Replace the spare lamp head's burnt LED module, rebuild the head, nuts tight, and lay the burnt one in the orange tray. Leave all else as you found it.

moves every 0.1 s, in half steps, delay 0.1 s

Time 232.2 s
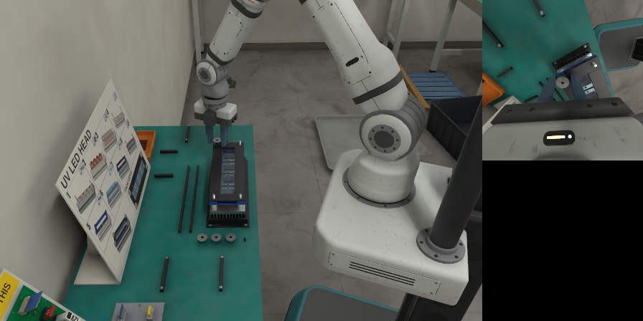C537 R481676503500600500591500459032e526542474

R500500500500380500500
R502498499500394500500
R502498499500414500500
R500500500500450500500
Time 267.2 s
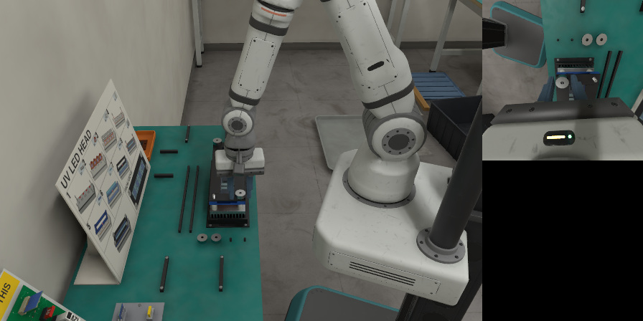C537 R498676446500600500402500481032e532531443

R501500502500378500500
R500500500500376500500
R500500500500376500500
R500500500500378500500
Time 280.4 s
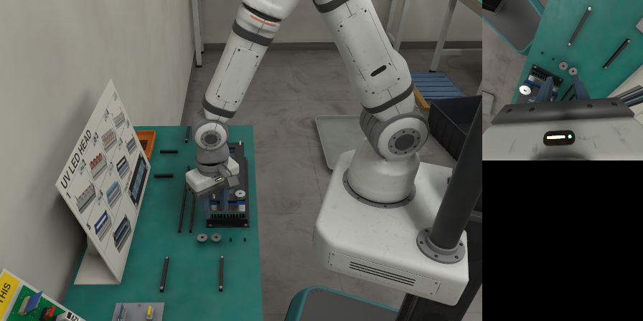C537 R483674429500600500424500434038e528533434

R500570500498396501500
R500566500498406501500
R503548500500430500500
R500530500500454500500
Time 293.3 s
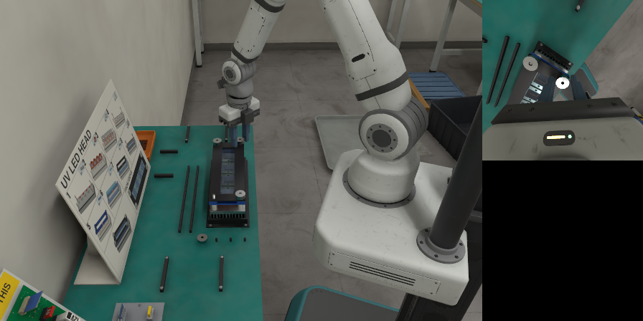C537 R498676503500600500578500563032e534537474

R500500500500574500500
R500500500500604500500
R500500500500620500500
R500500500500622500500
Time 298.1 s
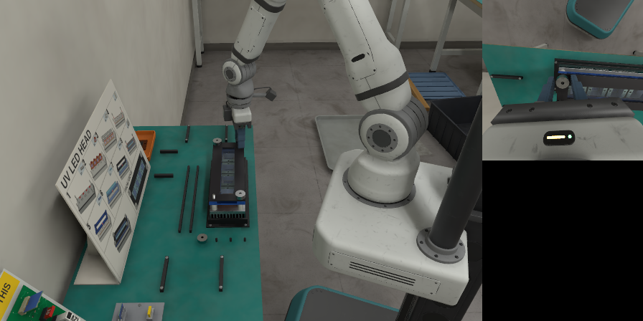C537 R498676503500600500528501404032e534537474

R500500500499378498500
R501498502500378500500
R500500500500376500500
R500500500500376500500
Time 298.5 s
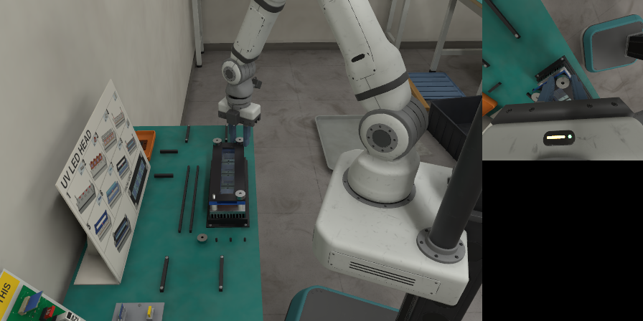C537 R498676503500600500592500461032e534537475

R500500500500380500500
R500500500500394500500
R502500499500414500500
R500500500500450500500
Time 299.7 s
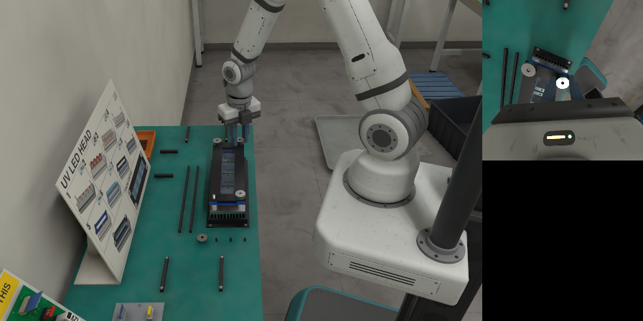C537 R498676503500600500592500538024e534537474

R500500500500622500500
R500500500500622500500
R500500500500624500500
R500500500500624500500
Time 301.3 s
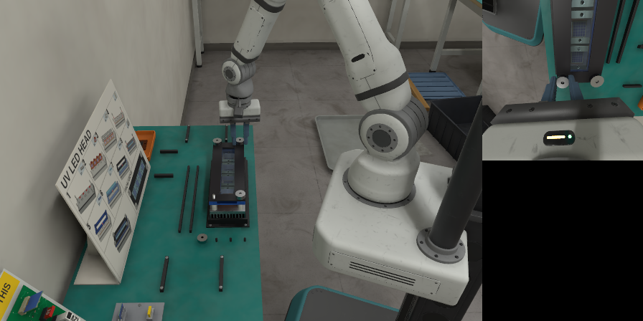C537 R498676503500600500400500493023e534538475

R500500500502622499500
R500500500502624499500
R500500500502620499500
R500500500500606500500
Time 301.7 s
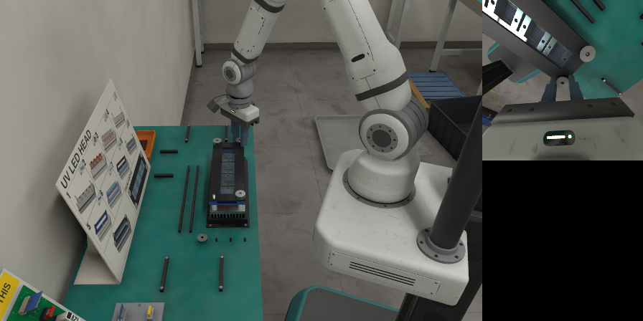C537 R498676503500600500441500581023e534538475

R500500500500586500500
R500500500500550500500
R500500500500518500500
hold
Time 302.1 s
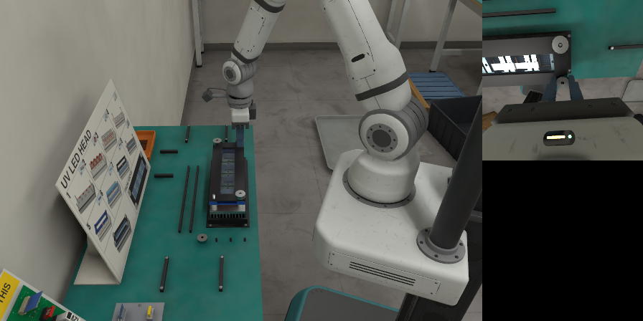C537 R498676503500600500498500600023e534538475

hold
R500500500500484500510
R500500500500462500509
R500500500500426500500
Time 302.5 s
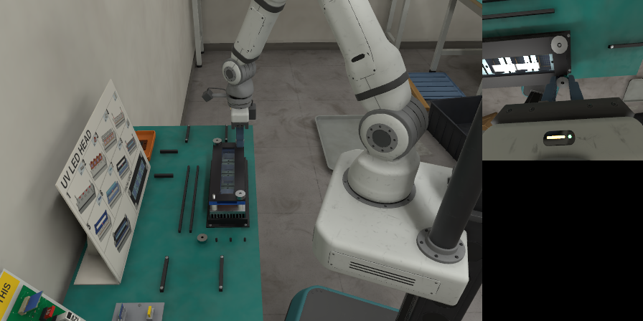C537 R498676503500600500495500600023e534538475

R500500500500396500500
R500500500500380500500
R500500500500378500500
R500500500500378500500
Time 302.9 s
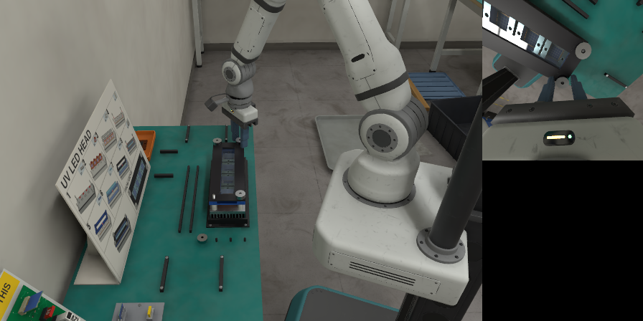C537 R498676503500600500442500582032e534538475

R500500500500378500500
R500500500500376500500
R500500500500376500500
R500498500499378498500
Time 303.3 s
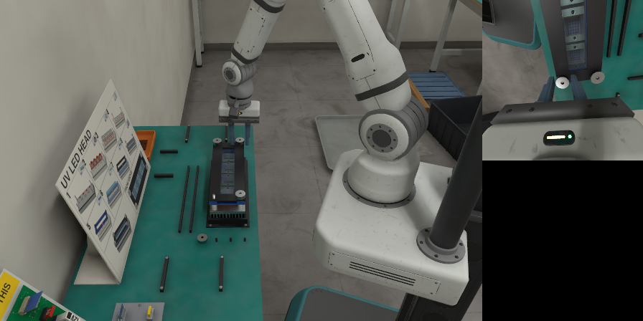C537 R498677503500600501400500495032e534538475

R501498502499378498500
R500500500498378501500
R502500499498378501500
R502500499500378500500
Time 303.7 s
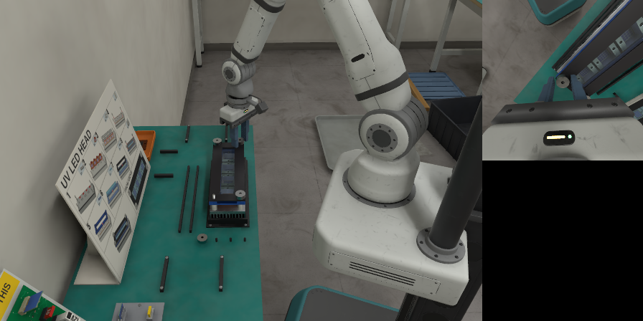C537 R498676503500600500442500419032e534538475

R500500500500376500500
R500500500500376500500
R500500500500378500500
R500500500500378500500
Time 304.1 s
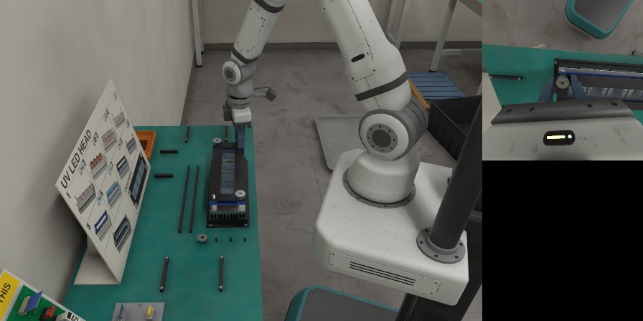C537 R498677503500600500527500404032e534538475

R500500500500378500500
R500500500500376500500
R500498500500376500500
R500498500500378500500
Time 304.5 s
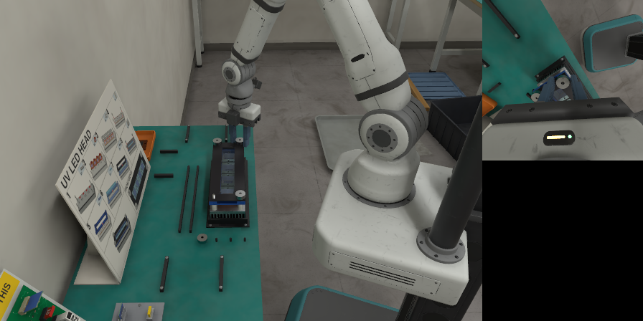C537 R498677503500600500592500461032e534538475

R500500500498380501500
R500500500498394501500
R501500502500414500500
R500500500500450500500
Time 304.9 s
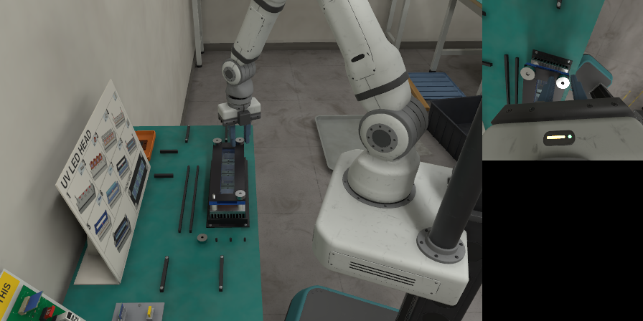C537 R498677503500600500590500544032e534538475

R502500499500482500500
hold
hold
R500500500500518500468
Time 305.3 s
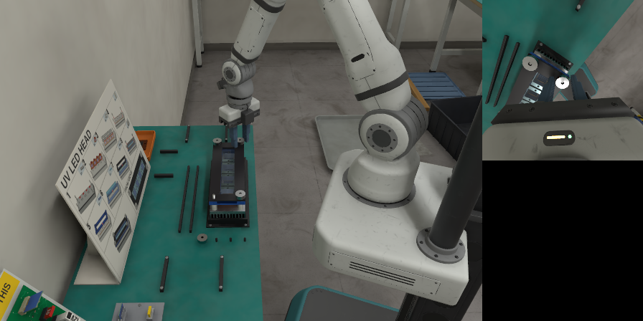C537 R498677503500600500578500563032e534538475

R500500500500540500500
R500500500500574500500
R500498500500604500500
R500500500500618500500
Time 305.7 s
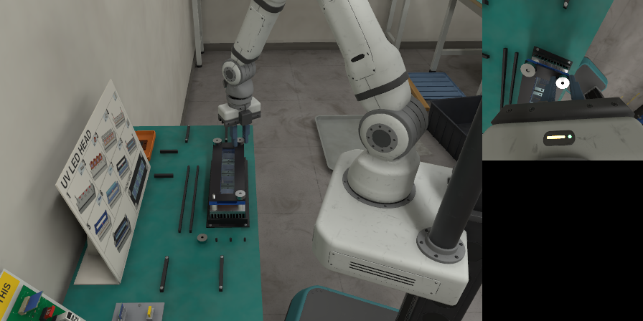C537 R498677503500600500593500538025e534538475

R500500500500622500500
R500500500502624499500
R500498500502624499500
R500498500500622500500
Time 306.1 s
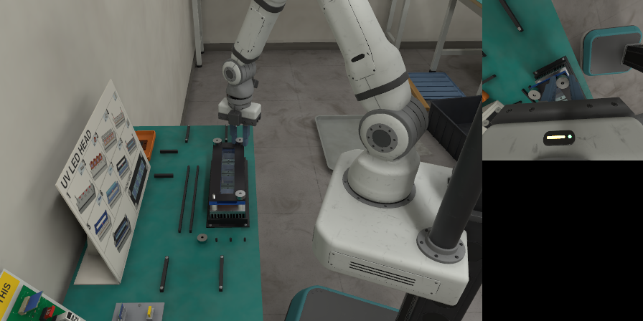C537 R498677503500600500593500463024e534538475

R500500500500622500500
R500500500500622500500
R500500500500624500500
R500500500500624500500
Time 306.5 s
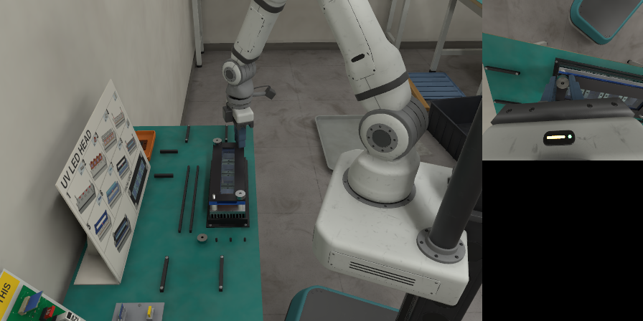C537 R498677503500600500518500402024e534538475

R500500500500622500500
R500500500500622500500
R500500500502622499500
R500500500502622499500
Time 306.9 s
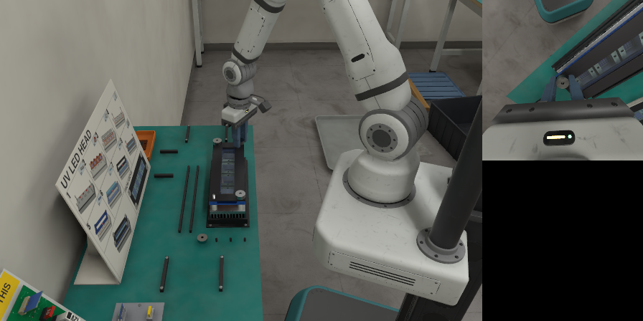C537 R498677503500600500434500424024e534538475

R500500500500624500500
R500500500500624500500
R500500500500622500500
R500500500500622500500
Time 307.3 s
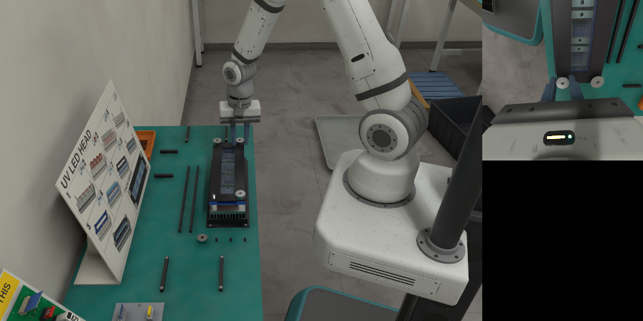C537 R498677503500600500400500504024e534538475

R500498500500624500500
R500498500500624500500
R500500500500620500500
R500500500500606500500
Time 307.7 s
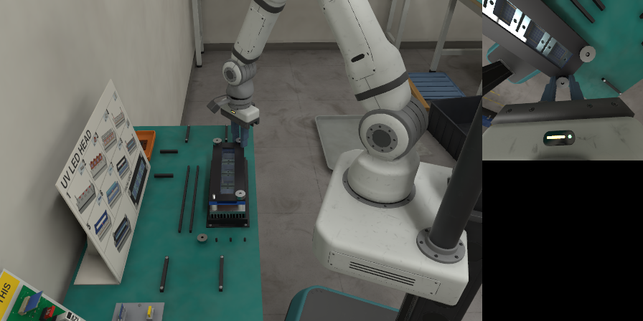C537 R498677503500600500433500574024e534538475

R500500500500586500500
R500500500500550500500
R500498500500518500500
hold
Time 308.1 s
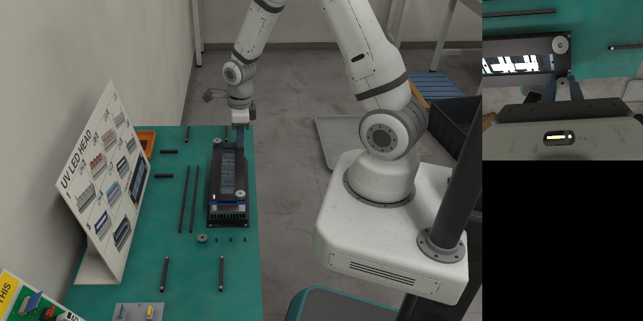C537 R498677503500600500496500600024e534538475

hold
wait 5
R500498500500484500510
R500498500500462500508
R500498500500426500500
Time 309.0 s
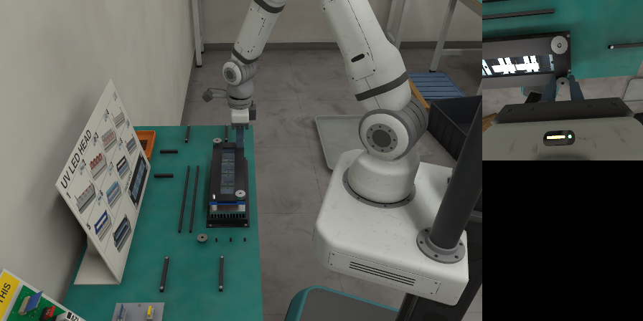C537 R498677503500600500495500600024e534538475

R500498500499396498500
R500498500499380498500
R500500500500378500500
R500500500500378500500
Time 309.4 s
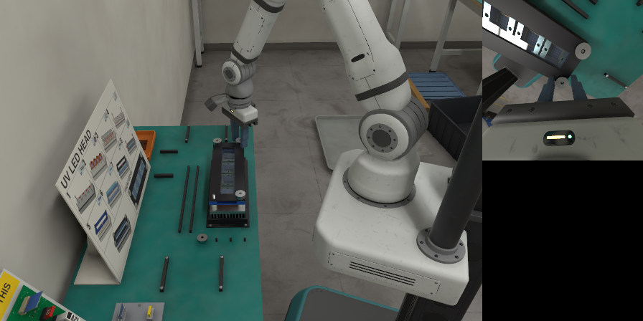C537 R498676503500600500434500575032e534538475

R500500500500378500500
R500500500500376500500
R502500499498376501500
R502500499500378500500
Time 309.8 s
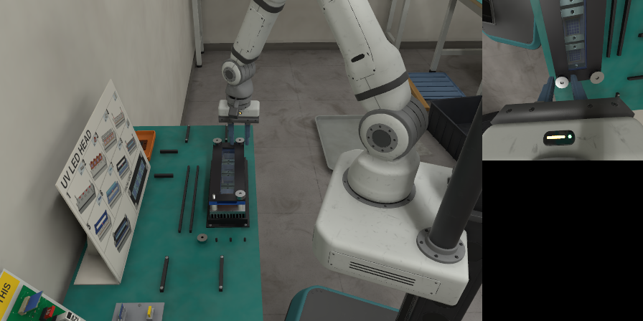C537 R498677503500600501400500495032e534538475

R501500502500378500500
R500498500500378500500
R500498500500378500500
R500500500500376500500
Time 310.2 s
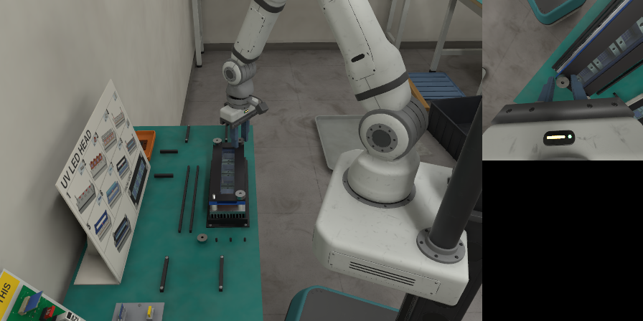C537 R498677503500600500433500426032e534538475

R500500500500376500500
R500500500500378500500
R500500500500378500500
R500500500500378500500
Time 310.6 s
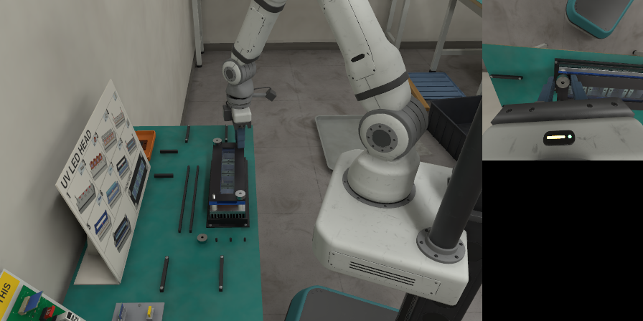C537 R498676503500600500517500401032e534538475

R500500500500378500500
R500500500500378500500
R500500500500376500500
R500500500500376500500
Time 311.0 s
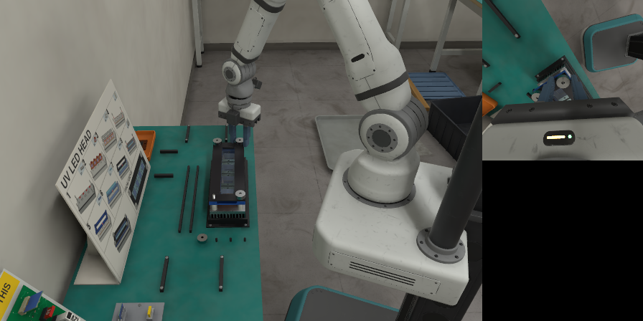C537 R498677503500600500592500461032e534538475

R500498500500380500500
R502498499500394500500
R500500500500414500500
R500500500500450500500
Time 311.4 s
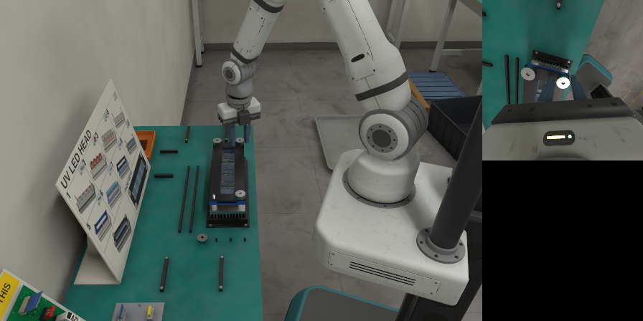C537 R498676503500600500590500544032e534538475

hold
hold
hold
hold
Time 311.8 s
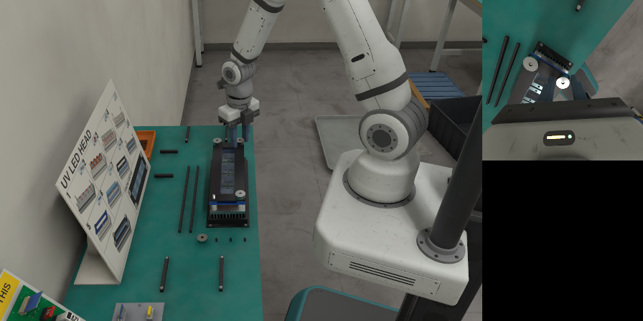C537 R498676503500600500578500563032e534538475

hold
R503502500
hold
R500500500
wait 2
R500500500500516500468
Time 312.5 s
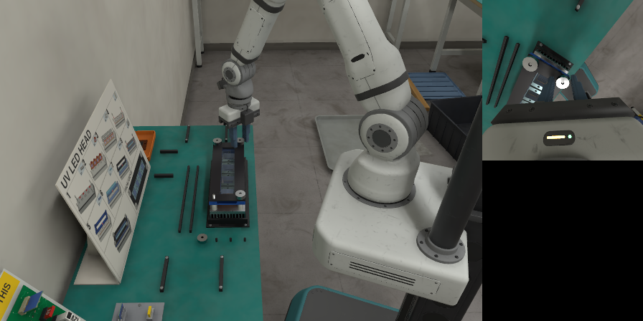C537 R498677503500600500578500562032e534538475

R500500500500536500500
R500500500500568500500
R500500500500596500500
R500500500500608500500
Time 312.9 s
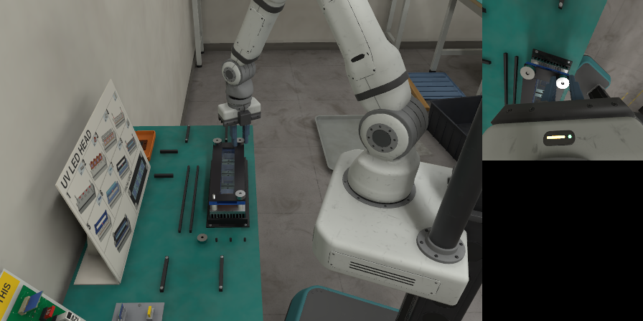C537 R498677503500600500595500531024e534538475

R500500500500610500500
R500500500500610500500
R500500500500610500500
R500500500500610500500
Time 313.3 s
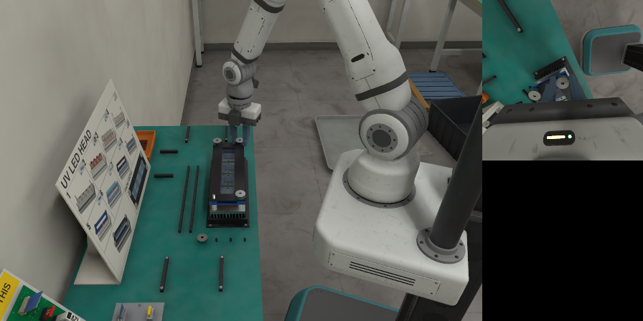C537 R498677503500600500588500453024e534538475

R500500500502612499500
R500500500502612499500
R500500500500610500500
R498500501500610500500
